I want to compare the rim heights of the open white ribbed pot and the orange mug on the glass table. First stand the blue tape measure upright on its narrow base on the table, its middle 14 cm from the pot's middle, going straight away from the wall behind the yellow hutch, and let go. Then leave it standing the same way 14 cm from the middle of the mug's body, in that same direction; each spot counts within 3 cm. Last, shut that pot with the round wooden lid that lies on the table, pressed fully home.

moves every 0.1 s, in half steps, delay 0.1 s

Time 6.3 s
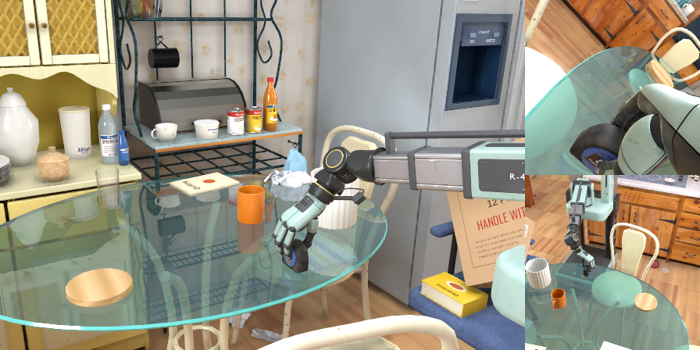C518 R522640529490598515416500445027t516526624i521568625m504568625r487566622e566585524

hold
Ri500489497r501496499
hold
R501488502
R501468504498502501500
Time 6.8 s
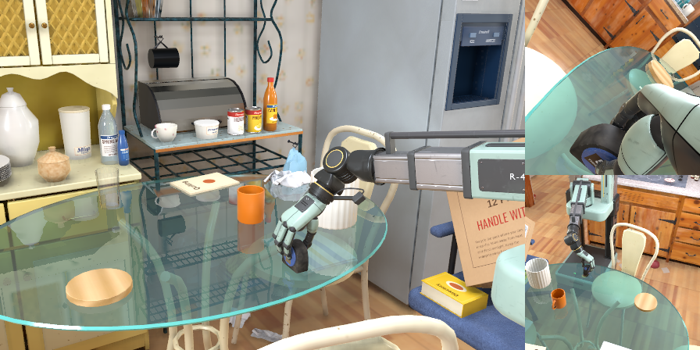C518 R522640529490598515416500445026t516526624i521568625m504567626r488566622e566585524

R515450514498506501500
R537440531500512500500
R562448552500514500500
R582466569500516500500
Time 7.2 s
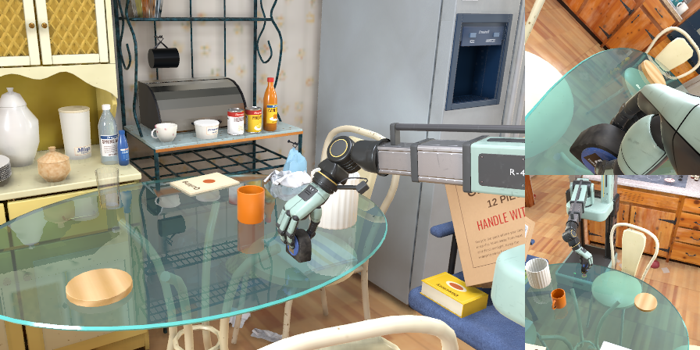C518 R527632533491598515414500449026t516526624i521568625m504567626r488565622e571578526

R593484580500516500500
R601494584500516500500
R602498588500514500500
R602498588500514500500
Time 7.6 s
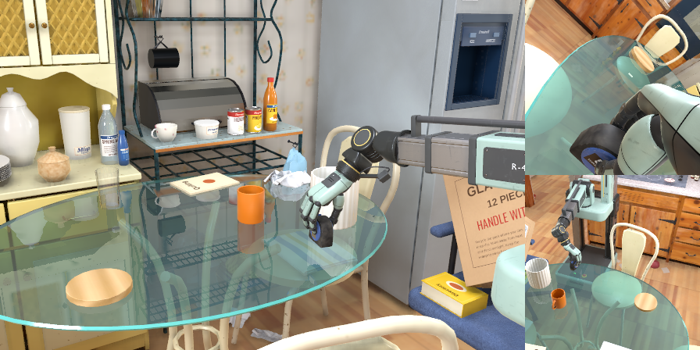C518 R541630545492598515410499456026t516526624i521568625m504567625r488565622e581576532

R602498588499514498500t499522493
R602498586501516498500
R599502585501514498500
R596508582502516499500
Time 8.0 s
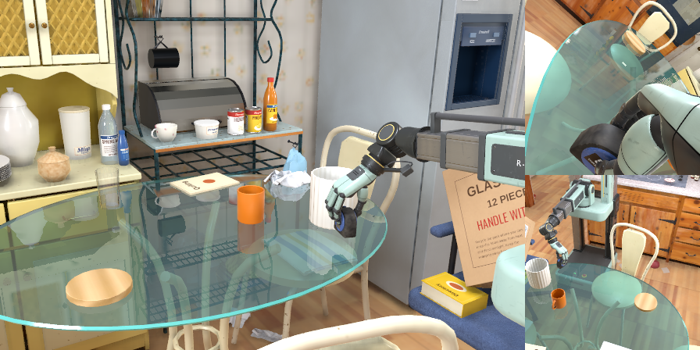C518 R558630559493599516407499464026t516526624i521568625m504567626r488565622e596577542

R582522569500512500500
R559540549
R534550529499504498500
R515546514
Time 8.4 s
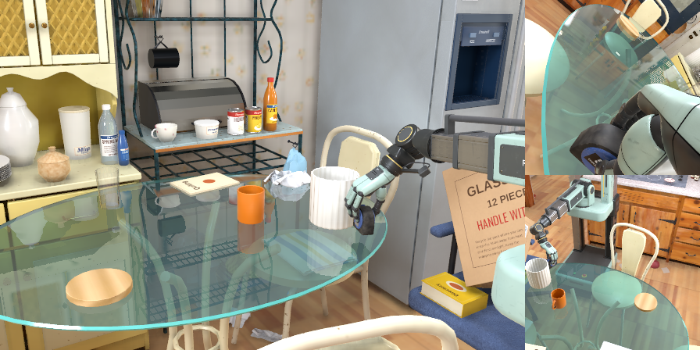C518 R571636571494599516405499470026t516526624i521568625m504567626r488565622e608581552

R506532505
hold
R500504500
R500500500
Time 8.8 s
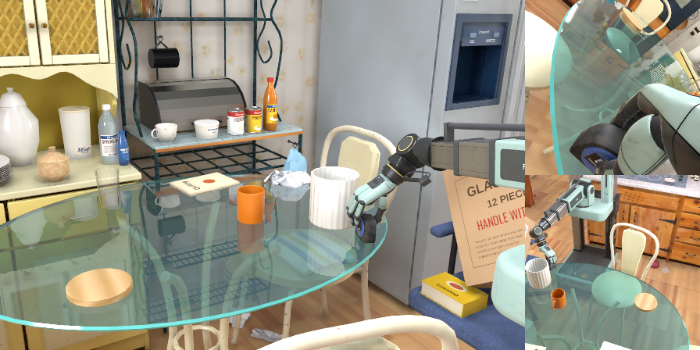C518 R572640571495599516404500471026t516526624i521568625m504567626r488565622e609585552

Rt498521493m501493497
hold
Rt498516496i500491498m500495498r500498499
Rt500506499i500497500m500498500r500499500
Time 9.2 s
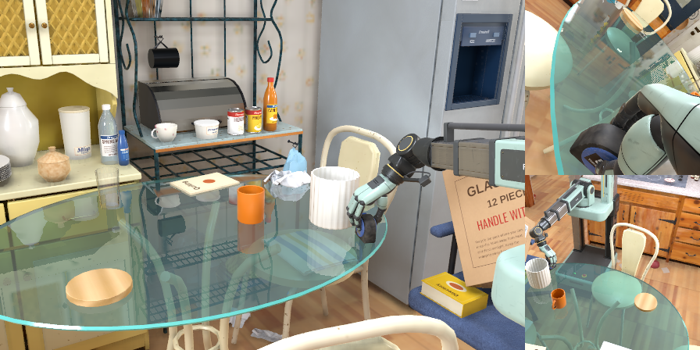C518 R572640571495599516404500471028t516525624i521569626m504568626r487566622e609585552

Rt501500500i500501500m499500500r500501500
Rt500499500m500501500
R501502502i500501500r500501500
Ri500501500m500501500r500501500
Rt500498500i500503500m500503500r500503500
R500500500t500493500i500506500m500508500r500508500
Rt499493500i500506500m500507500r500508500
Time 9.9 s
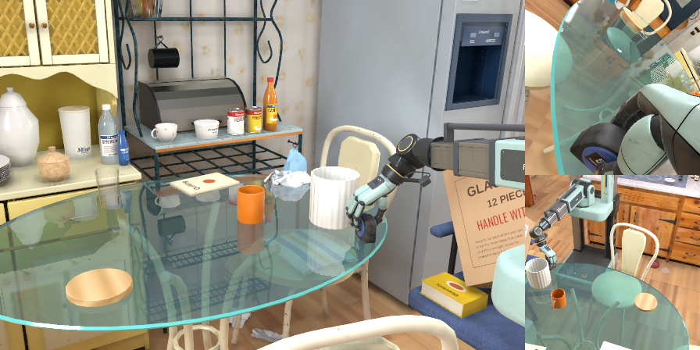C518 R572640571495599516404500471036t516521624i521573625m504572626r487571622e609585552

Rt499496500i500503500m500504500
hold
Ri500499500
R500496500i500501500m500501500r500502500
R501482502t500496500i500504500m500504500r500505500
R501466502t500494500i500506500m500506500r500506500
